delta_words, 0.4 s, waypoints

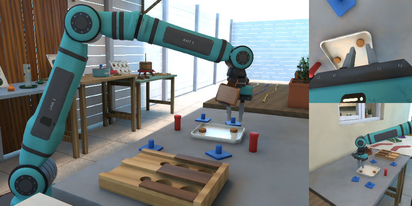R 301 245 957, 0 100 0, 90 0 -43, 30. Camera 304, 0 19 98, 100 0 0

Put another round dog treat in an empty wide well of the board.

R down 32 open 10
